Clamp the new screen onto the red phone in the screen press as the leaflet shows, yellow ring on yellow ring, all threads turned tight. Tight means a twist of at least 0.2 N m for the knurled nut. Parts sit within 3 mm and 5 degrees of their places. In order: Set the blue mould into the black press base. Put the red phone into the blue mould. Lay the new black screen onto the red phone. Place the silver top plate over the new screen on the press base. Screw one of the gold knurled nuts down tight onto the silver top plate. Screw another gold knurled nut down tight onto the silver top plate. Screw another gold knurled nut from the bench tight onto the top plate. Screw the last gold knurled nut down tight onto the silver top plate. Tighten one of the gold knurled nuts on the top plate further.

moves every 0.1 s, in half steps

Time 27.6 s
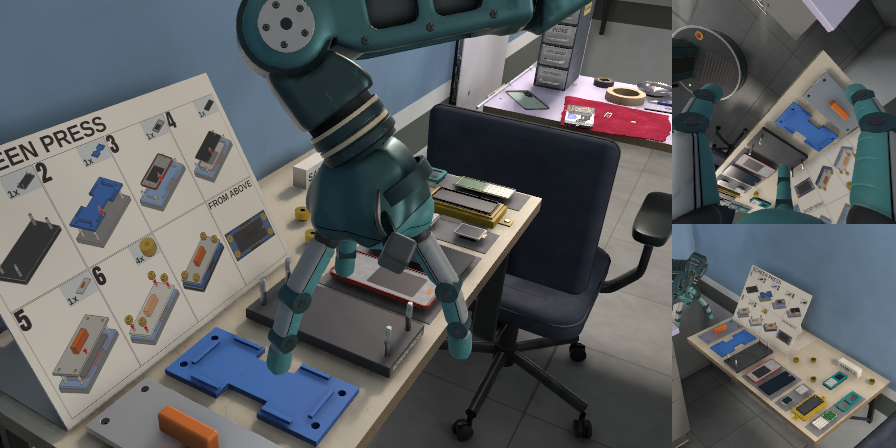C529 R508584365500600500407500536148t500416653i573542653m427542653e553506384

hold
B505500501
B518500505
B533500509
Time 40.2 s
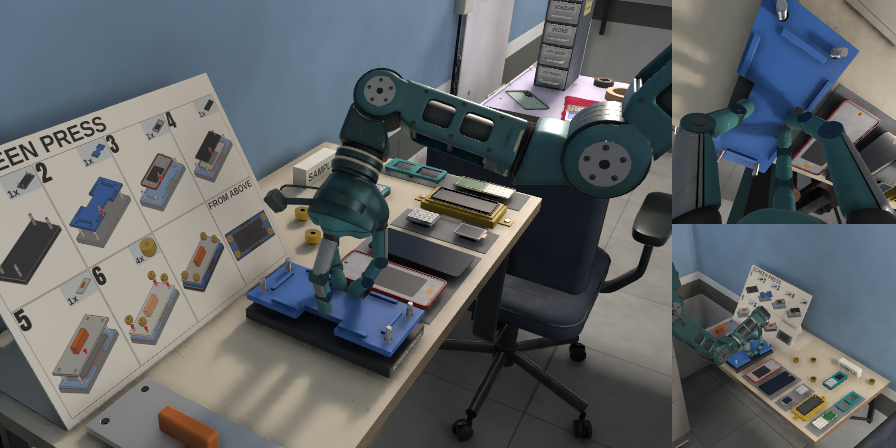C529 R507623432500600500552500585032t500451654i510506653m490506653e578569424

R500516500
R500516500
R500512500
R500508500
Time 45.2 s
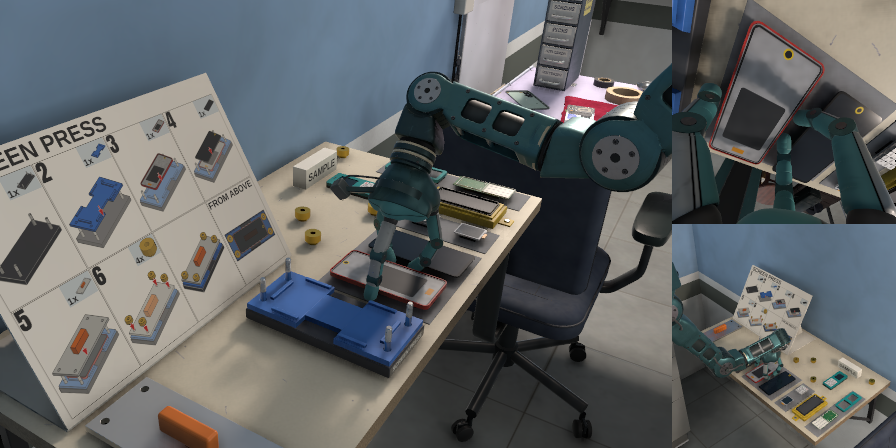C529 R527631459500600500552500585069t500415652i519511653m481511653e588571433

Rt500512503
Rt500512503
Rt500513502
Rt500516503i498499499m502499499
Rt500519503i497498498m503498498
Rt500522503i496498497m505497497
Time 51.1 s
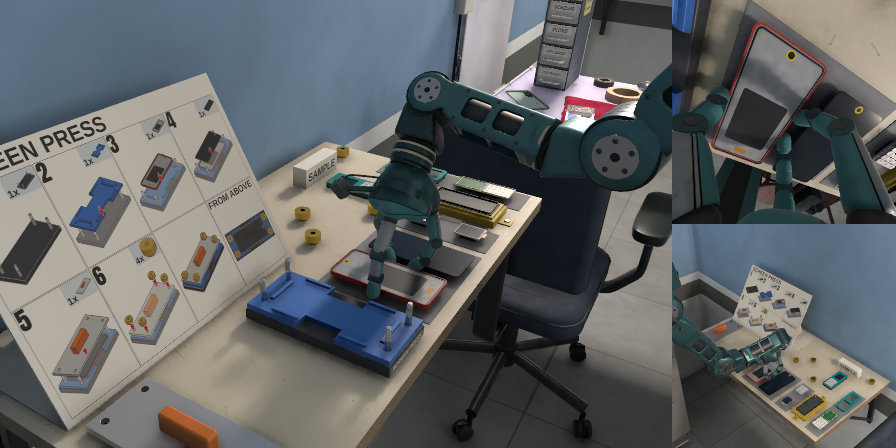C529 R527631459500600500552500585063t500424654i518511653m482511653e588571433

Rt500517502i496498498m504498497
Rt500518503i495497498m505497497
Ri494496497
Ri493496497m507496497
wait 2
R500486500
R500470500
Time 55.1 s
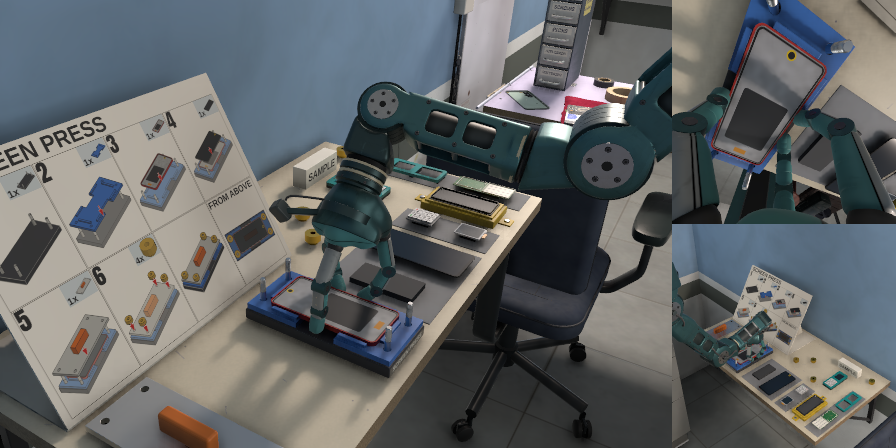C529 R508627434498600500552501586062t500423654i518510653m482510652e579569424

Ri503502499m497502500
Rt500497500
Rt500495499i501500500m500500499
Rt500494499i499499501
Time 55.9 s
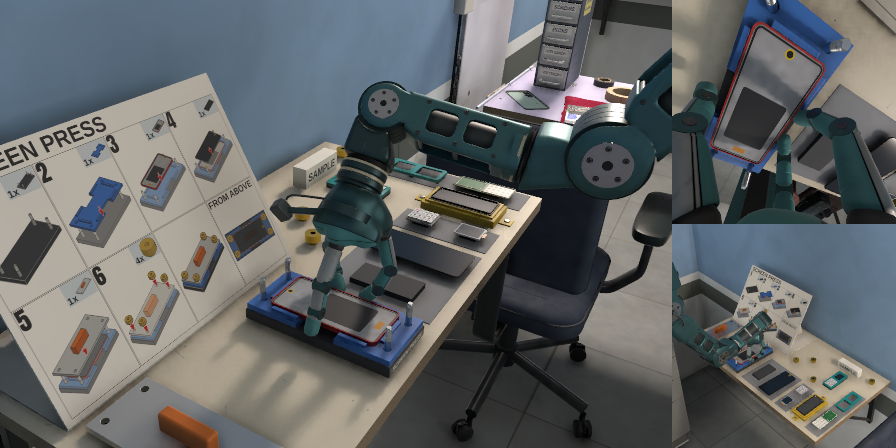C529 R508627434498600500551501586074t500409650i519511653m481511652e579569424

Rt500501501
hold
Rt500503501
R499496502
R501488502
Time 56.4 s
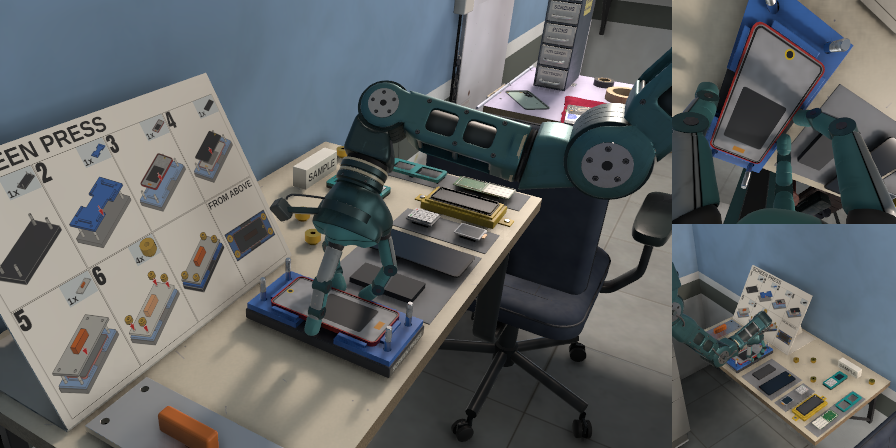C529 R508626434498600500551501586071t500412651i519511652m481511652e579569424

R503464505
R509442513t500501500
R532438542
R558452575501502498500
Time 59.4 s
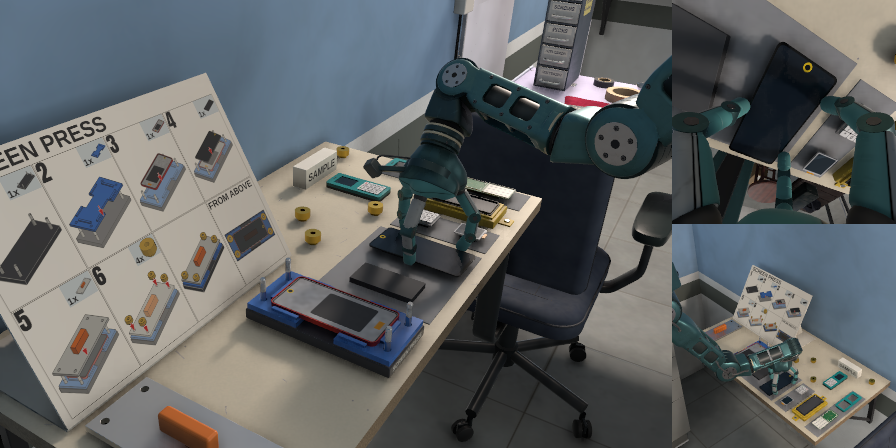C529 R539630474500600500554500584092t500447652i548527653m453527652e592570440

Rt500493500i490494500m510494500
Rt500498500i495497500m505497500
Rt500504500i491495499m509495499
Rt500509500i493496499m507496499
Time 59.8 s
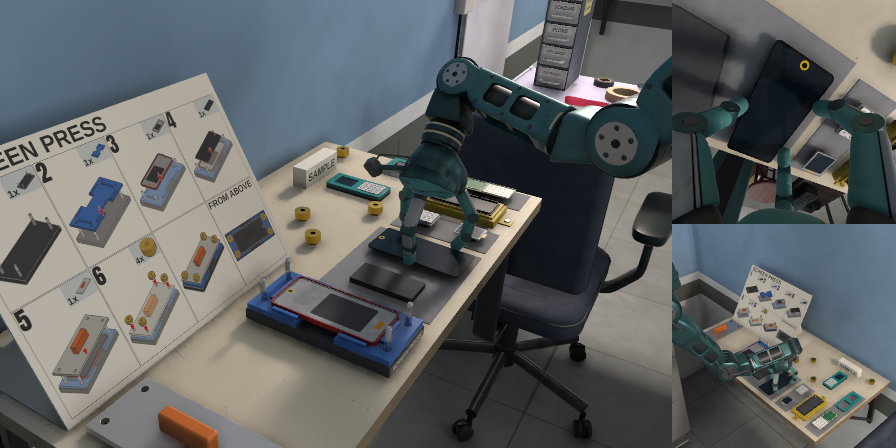C529 R539630475500600500554500584082t500445652i540523653m460523652e592570440

Ri493496499m508495499
R501502498t500509499i491495498m509495498
Rt500509499i490494498m511494498
R500500500t500511499i490494498m511493498
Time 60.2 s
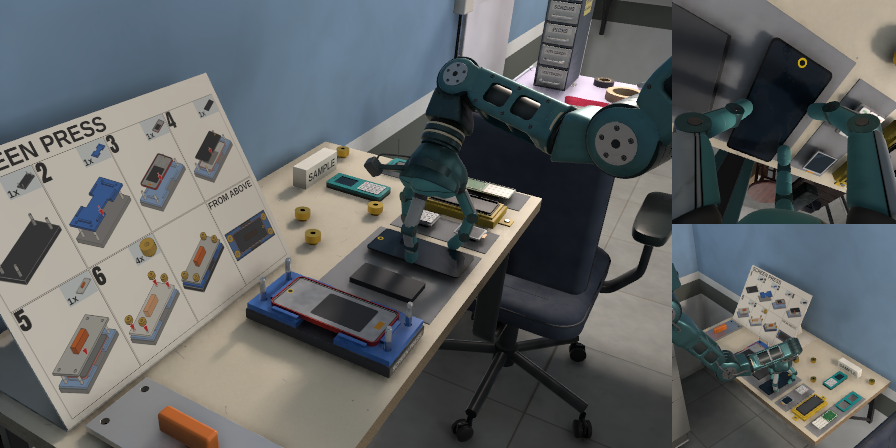C529 R539630474499600500554501584071t500450652i534520652m464521652e592570440

R500498500
R500494500
R500480500
R498456499
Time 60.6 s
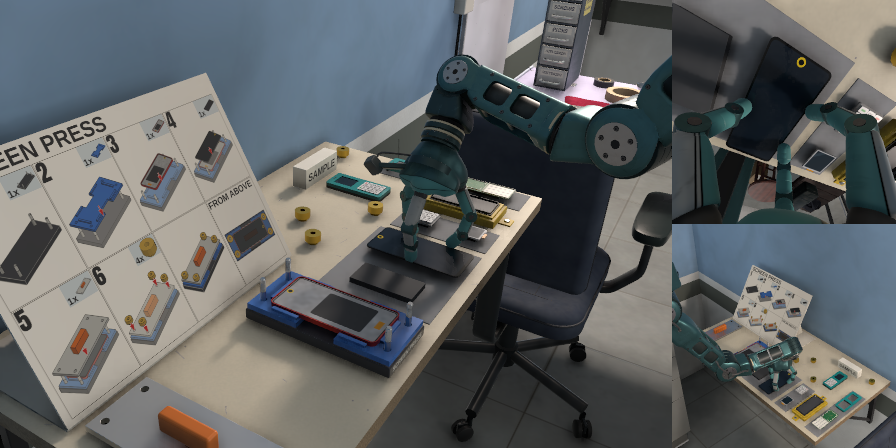C529 R539628474500600500554500584068t500449653i532519652m467519652e592571440

R487434486
R470424465
R453438439498498499500
R438466416
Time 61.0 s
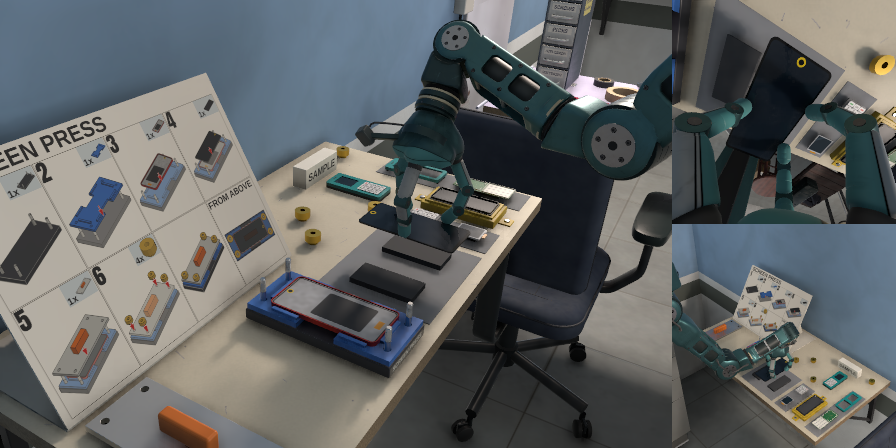C529 R534614468500600500554500584068t500449653i532519652m467519652e590570438

R430490403498496501500
R426500400
R428500403498498501500
R430498408498498501500
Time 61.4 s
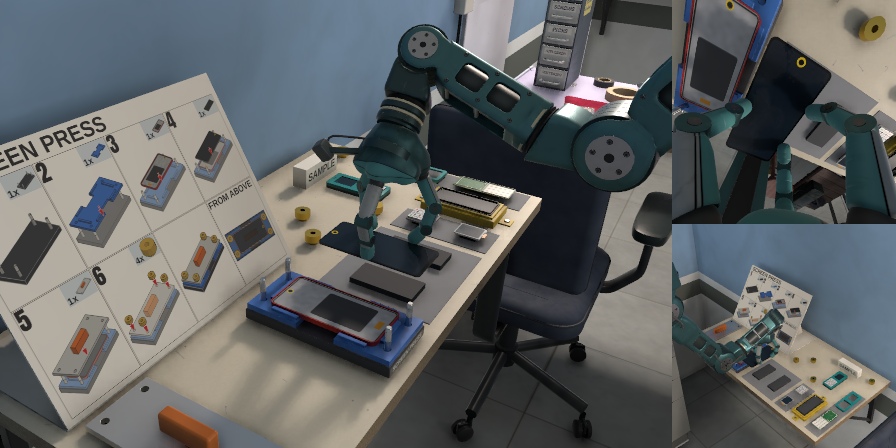C529 R519613448499600499552501585068t500449653i532519652m467519652e583570430

R438500418
R447502431
R461504447
R476506466
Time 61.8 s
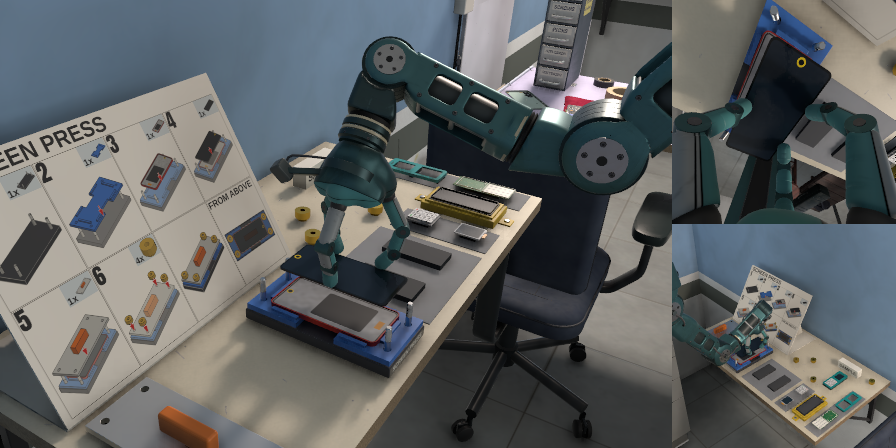C529 R508614433499600498552502586068t500449653i532519652m467519652e577568425

R488506484
R495502495
hold
R500500500
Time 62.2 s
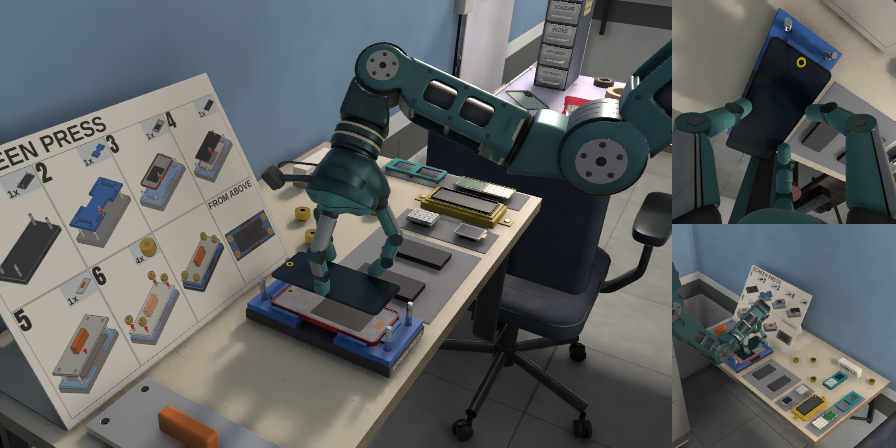C529 R506614431499600498552502586068t500449653i532519652m467519652e577568424

hold
hold
hold
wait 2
R500510500
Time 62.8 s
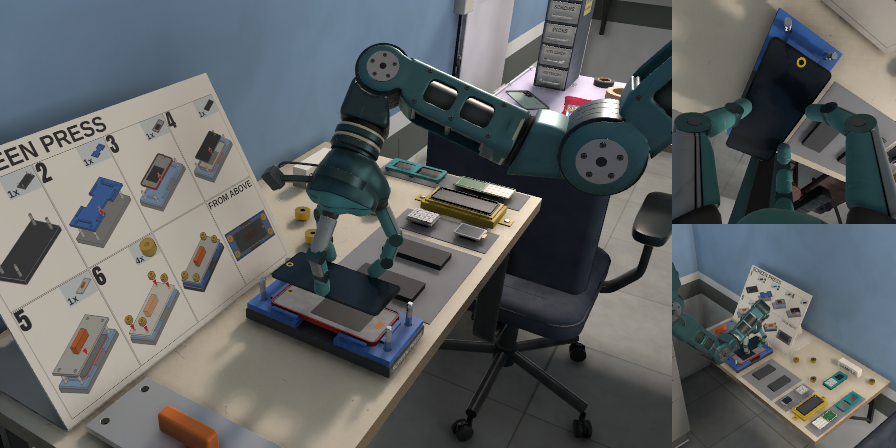C529 R506615431499600498552502586068t500449653i532519652m467519652e577568424

R501520502
R502530501
R500534500
R500530500
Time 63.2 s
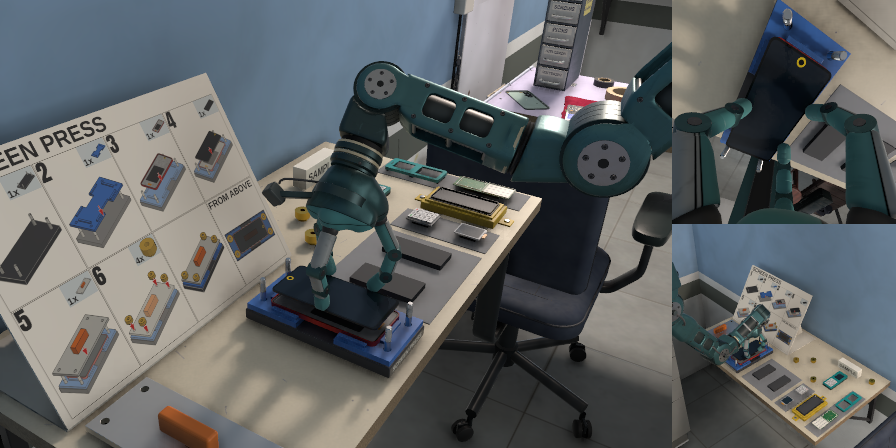C529 R506621431499600498552502586068t500449653i532519652m467519652e577568424

R500522500
R500514500
R500510500
R500506500
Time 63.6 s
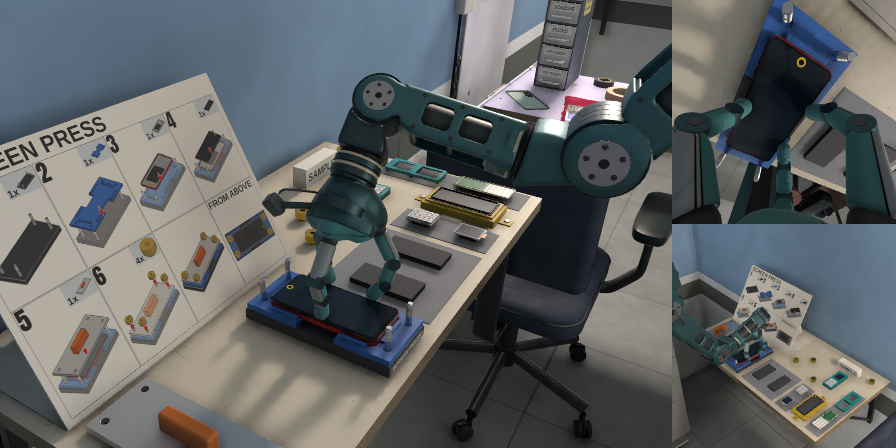C529 R506624431499600498552502586068t500449653i532519652m467519652e577569424

R500504500
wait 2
Rt500511499i495497499m507496499
Rt500504499i504502500m498501500
Rt500497500i513508501m488507501
Rt500494500i517510501m484509501
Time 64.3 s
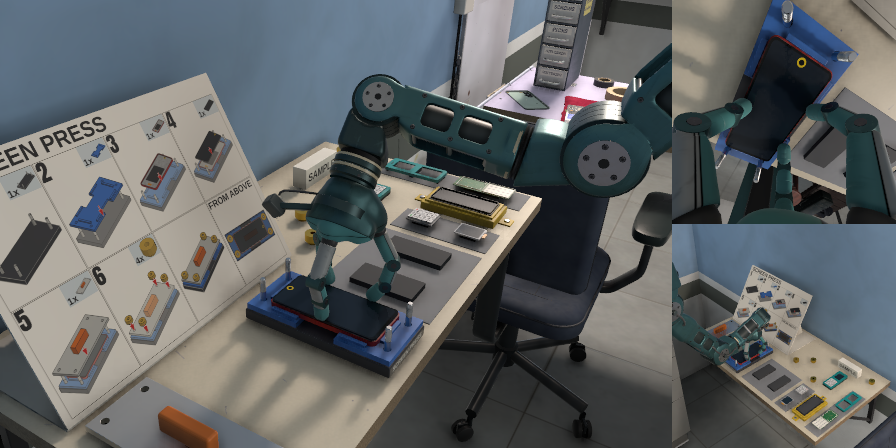C529 R506624431499600498552502586072t500449652i535520652m465520652e577568424

Rt500493500i517510500m483510500
Rt500496500i508505500m491505500
Ri502501500
Rm500500499
Rm501500500
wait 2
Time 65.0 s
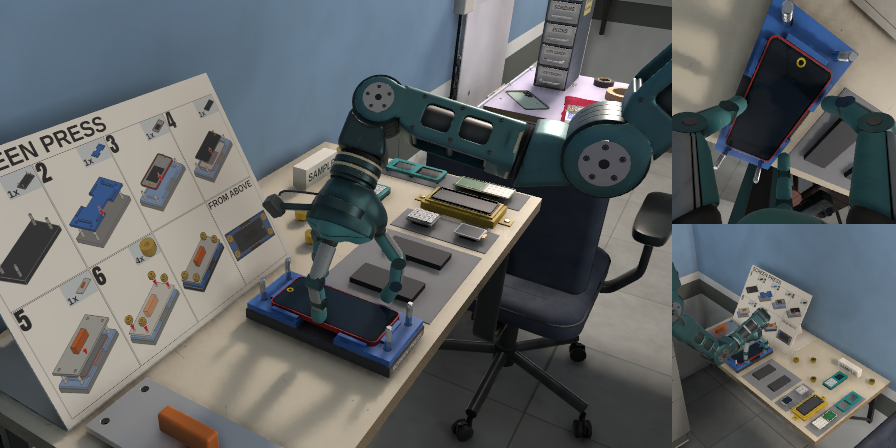C529 R506624431499600498552502586098t500443653i549529653m450529653e577569424

R500494500t500505500i496497500m505497500
R501484498t500511500i491495500m510494500
R498462491t500511500i490494500m510494500
R493448479t500511500i490494500m510494500
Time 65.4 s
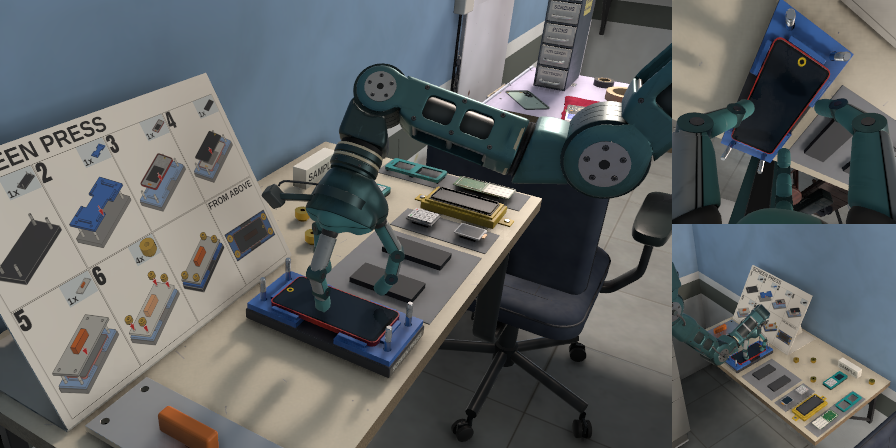C529 R506619430499600498552502586078t500453653i541524653m459524653e577569423

R478454446t500512500i490494500m510494500
R465472411t500511500i490494500m510494500
R455488388501502498500t500508498i489494497m511494497
R453496381t500502500i498499500m501499500
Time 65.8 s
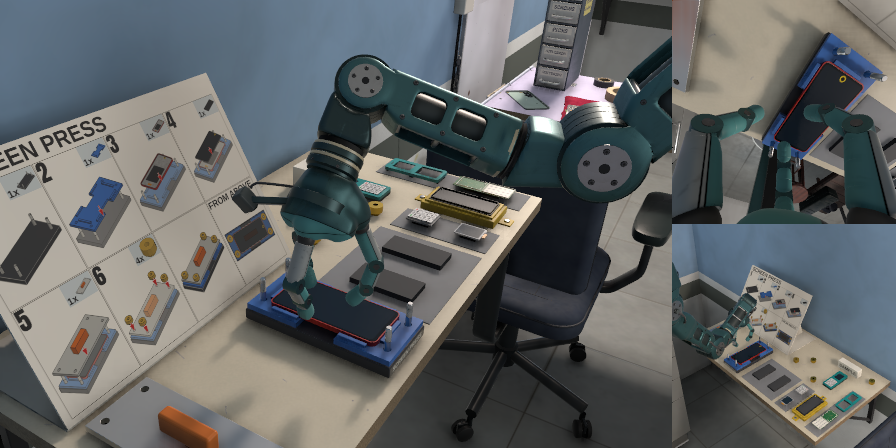C529 R499614412500600498552501585052t500465652i529517652m471517651e573567417

R455500381t500504499i496498499m504498499
R456498384t500513496i485491495m515491495
R456498384502502501500t500501500i500500501m500500501
R457500386
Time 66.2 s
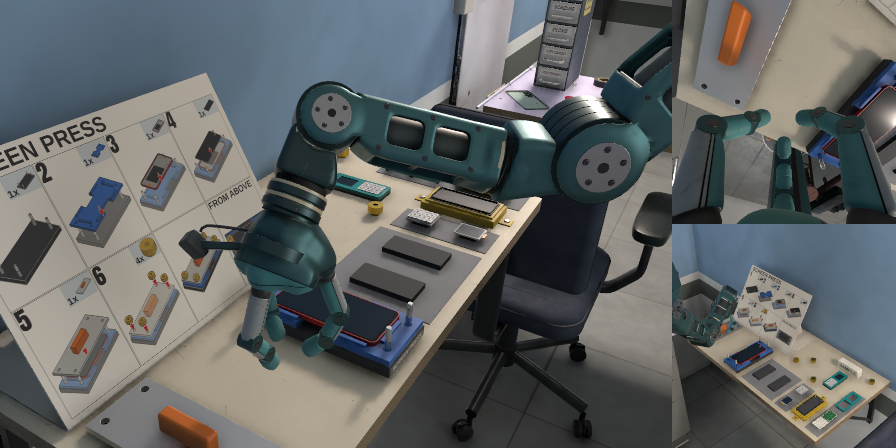C529 R489614388500600500553500585039t500471651i523513651m477513651e565562406

R462500400i508505503
R470500423t500497501
R483498458
R494498486
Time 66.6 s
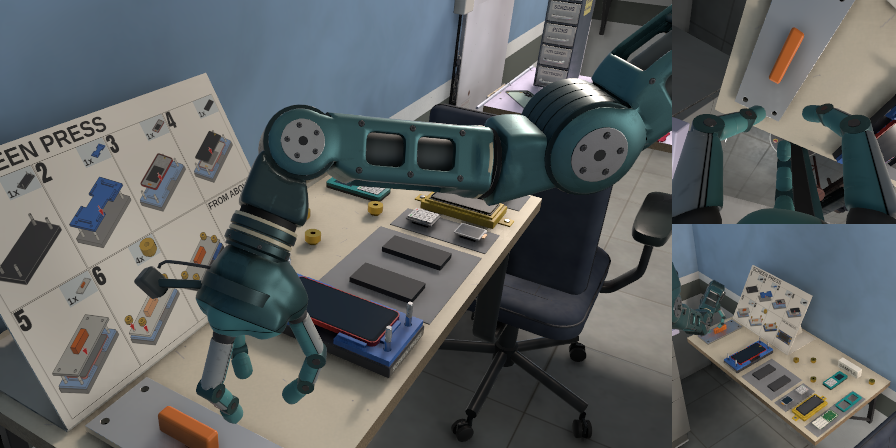C529 R484614374500600500553500585051t500466652i529517653m471517653e559555398

hold
R501500502
hold
hold
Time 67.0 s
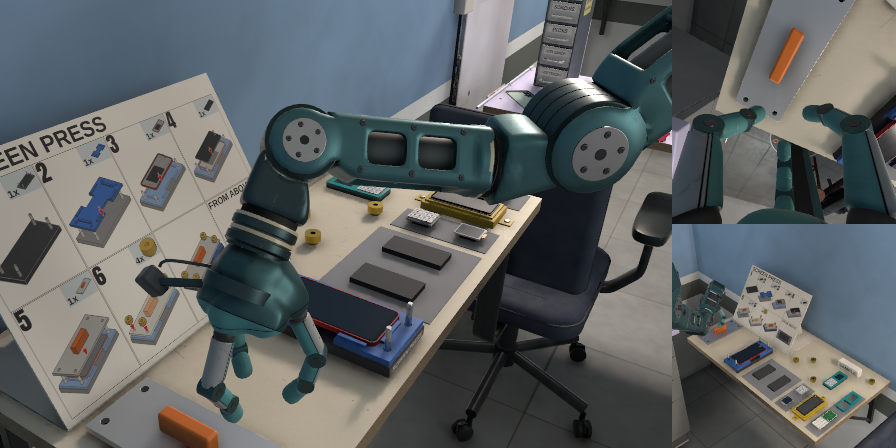C529 R484614374500600500553501585052t500466652i529517653m471517653e559555398

B504500501
B517500503
B532500506
B542500509
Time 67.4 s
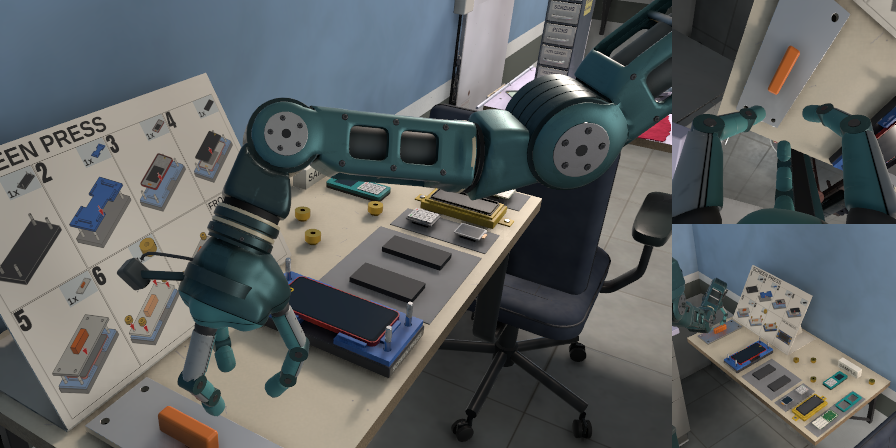C529 R477613376499600500553501585052t500466652i529517653m470517653e553555400

B541501510
B530500507
hold
hold
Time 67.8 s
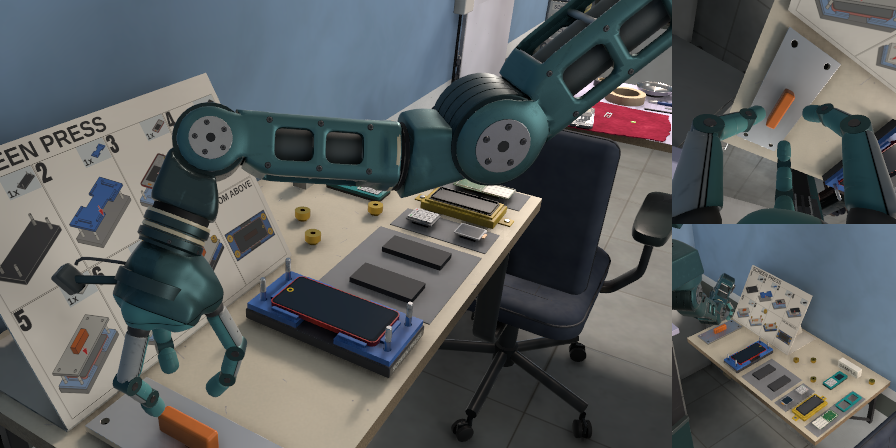C529 R464615377501600499551500586052t500466652i529517653m471517653e541555402

hold
hold
hold
hold
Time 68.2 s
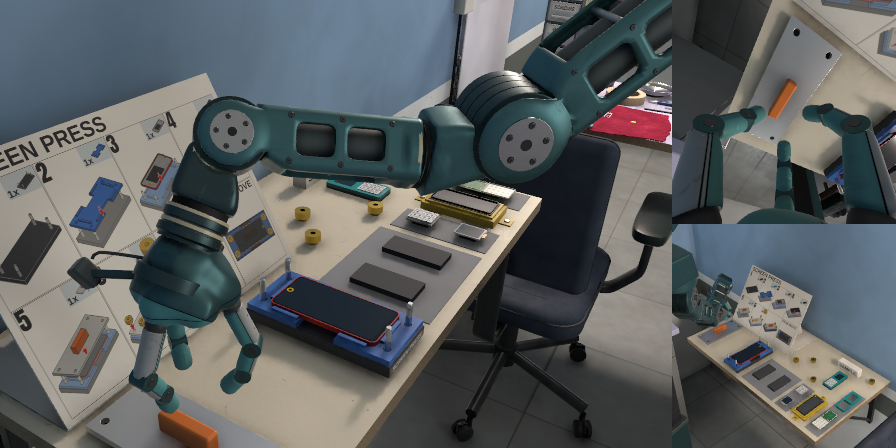C529 R468613376500600500551501586052t500466652i529517653m470517653e542555402

hold
hold
hold
R504524501
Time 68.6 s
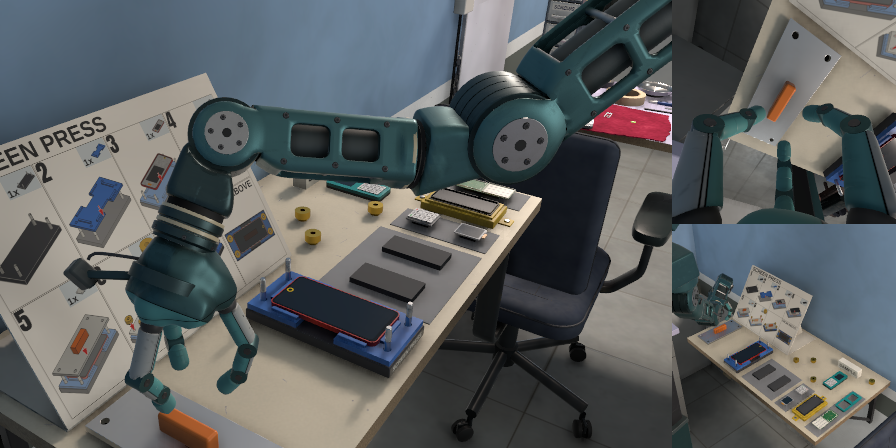C529 R468614377499600500552501586052t500466652i529517653m470517653e542555402

R498556506
R496572507
R497562503
R501542498
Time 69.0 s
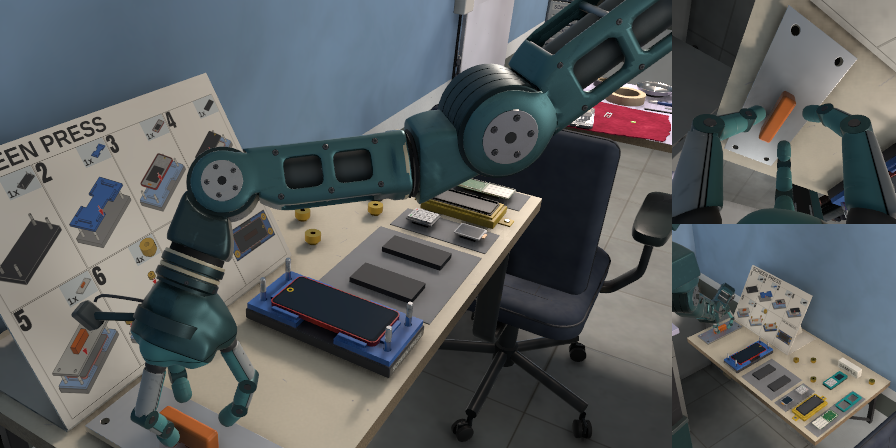C529 R467627378500600500552500586052t500466652i529517653m470517653e540553403

R501522496
hold
hold
hold
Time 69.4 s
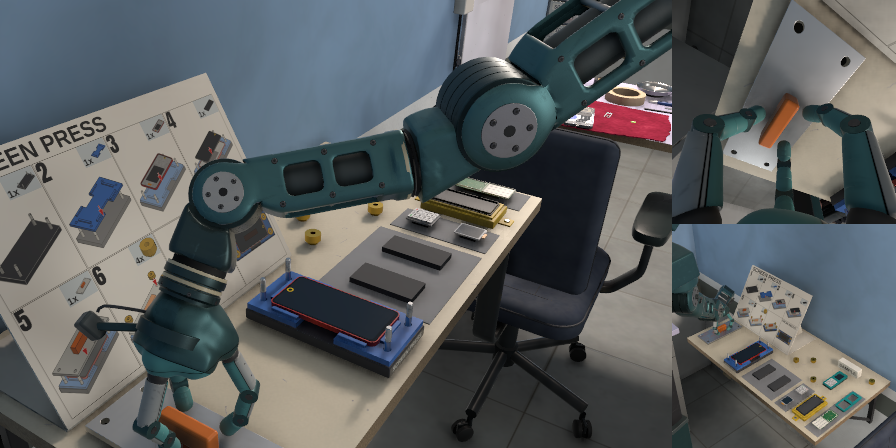C529 R467629377500600500551500586052t500466652i529517653m470517653e539552402

hold
R500500500t500502500i497498500m503498500
Rt500508500i492496500m508495500
Rt500511500i489494500m511494500
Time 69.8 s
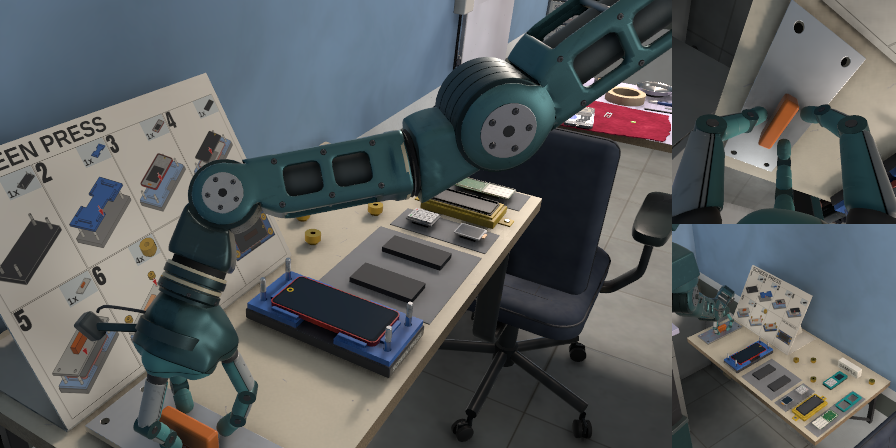C529 R467629377500600500551501586042t500471652i525515653m475515653e539552402

Rt500511501i489494500m511493500
Rt500511500i490494499
Rt500503498i495497497m505497497
Rt500508494i489494492m512493492
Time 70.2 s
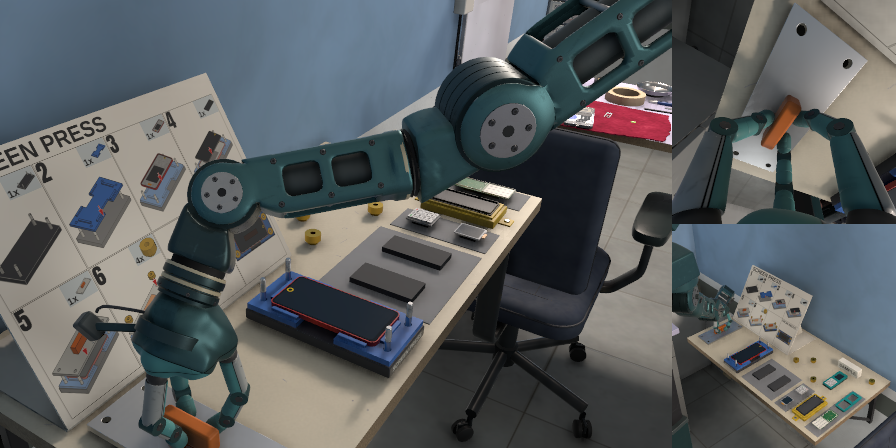C529 R467629377500600500551501586024t500478653i516509652m484509652e539551402

Rt500515490i481489486m520488485
R500494500t500518490i482489488
R498472499t500522489i485491491m515491491
R500448500t500524489i490493495m510493495
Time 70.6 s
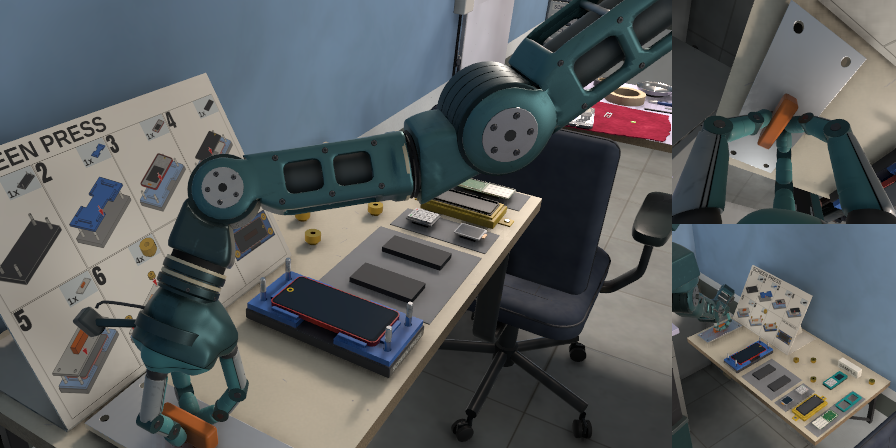C529 R467626377500600500551500586013t500476652i508505647m492505647e539553402

R506420508t500522490i492493496m508493496
R521406522i492493495m508493495
R543422554t500524488i492492494m508492494
R565454581498500499500t500525487i493491494m507492494
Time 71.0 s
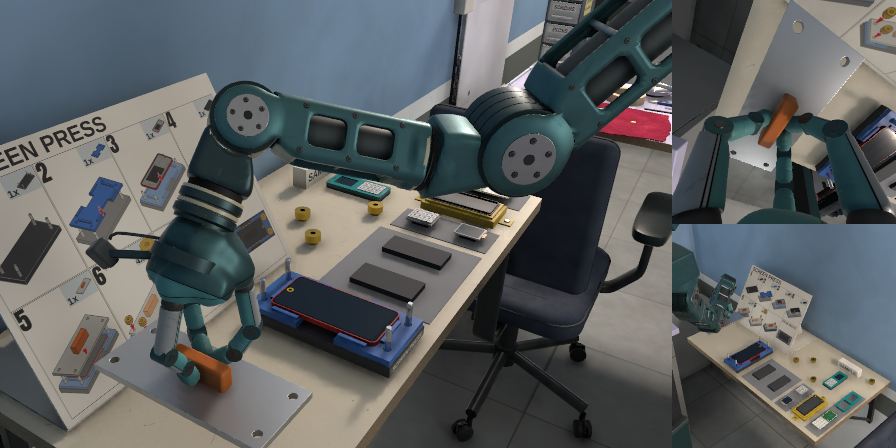C529 R473611384499600500552501586012t500476652i508505648m492505647e546560405

R577482596498500499500t500524488i493491494m507491494
R577492596i494490494m506491494
R577498595i494490495m506490495
R574500590498500499500i494489494m505490495
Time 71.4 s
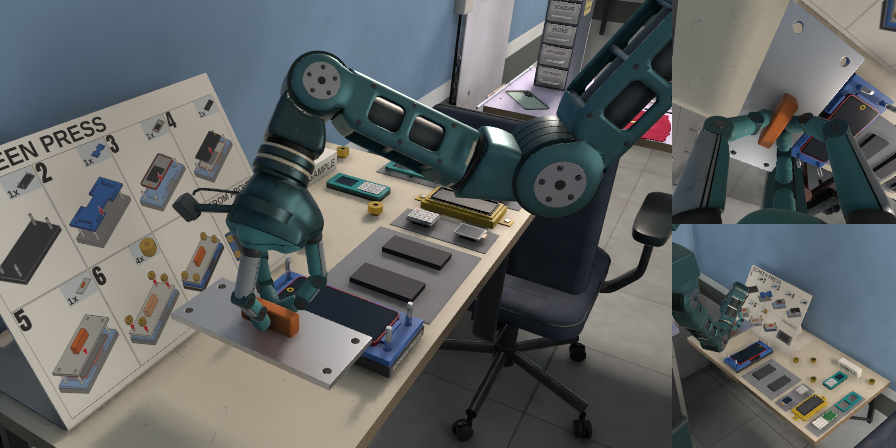C529 R489609403499600498552502586012t500476652i508505648m492505647e560570414

R563502578i495489495m505490495
R549502562i495489494m504489495
R534504543t500525487i496489494m504489495
R520506524i496488495m504489496
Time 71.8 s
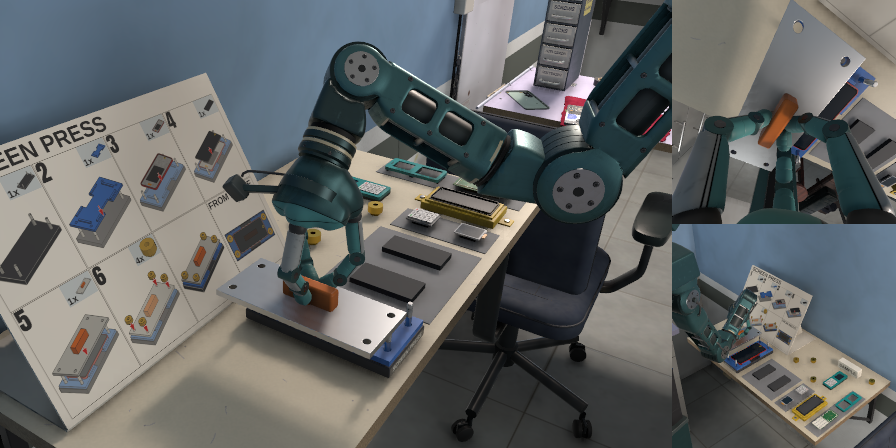C529 R498610415499600498552503586012t500476652i508505647m492505647e568574419

R509504511i497488495m503489495
Ri497488495m502489496
Ri497488495m502488496
Ri498488496m502488496
Ri498487496m501488497
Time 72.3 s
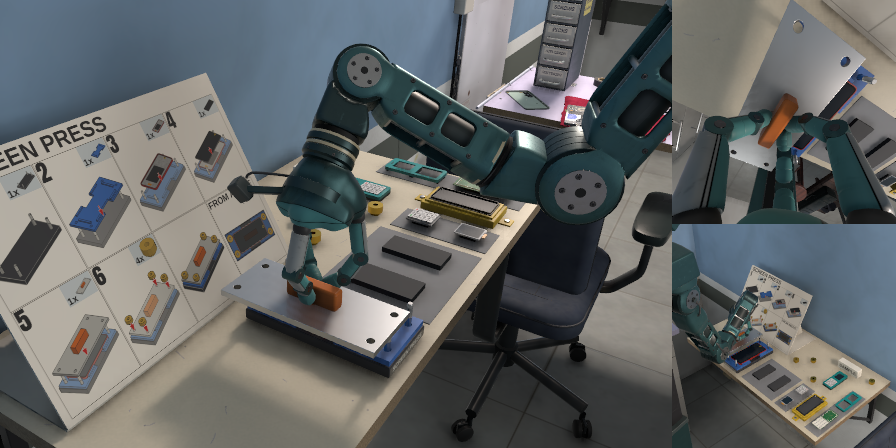C529 R498611416499600498552502586013t500476652i508505647m492505648e569575419

Ri499487496m501488497
Ri499487496m500488497
Rt500526486i500487496m500487496
Ri500487496m500487496
Rt500525486i500487496m500487496
Ri500487496m500487497
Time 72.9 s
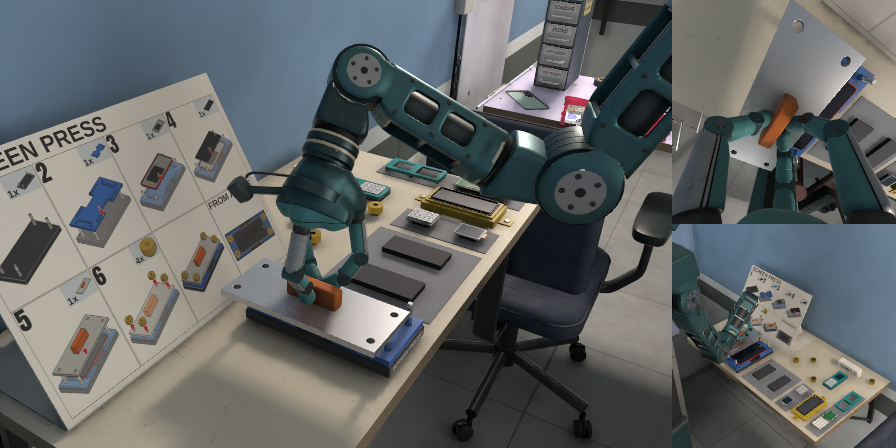C529 R498611416499600498552502586013t500476652i509505647m492505647e569575419

R501496502i500487496m500487497
R507496512i500487497m500487497
R512496524i500487497m500487497
R520496539i500487497m500487497
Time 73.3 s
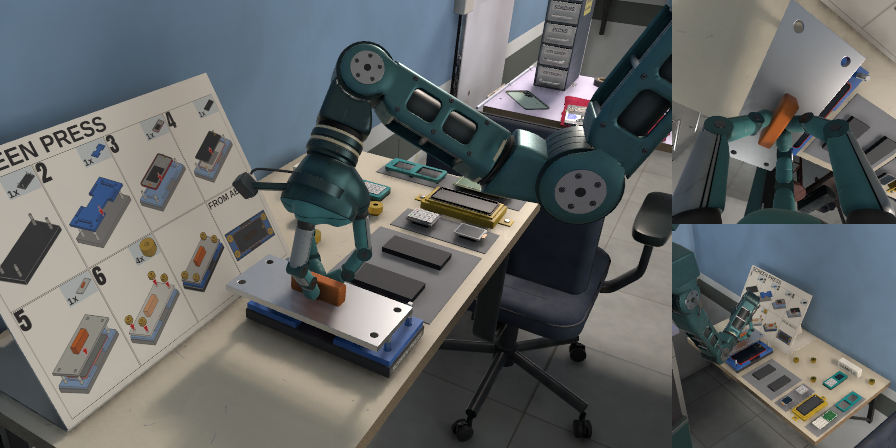C529 R500611419499600498552502586013t500476652i509505647m491505648e570575420

R524496548502500499500t500525486i499487497m500487497
R524500548i499487497m500487497
R518502538i500487497m500487497
R512504524i499487496m500487497
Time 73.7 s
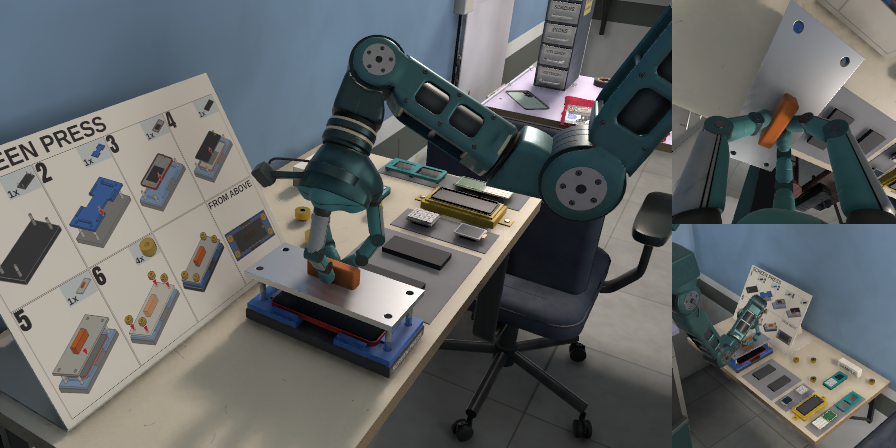C529 R504611428500600499552501586013t500476652i509505648m491505648e572576423

R507504512i499487496m500487497
R503506505i499487496m500487497
R502506501i499487496m500487497
R500506500i499487496m500487497
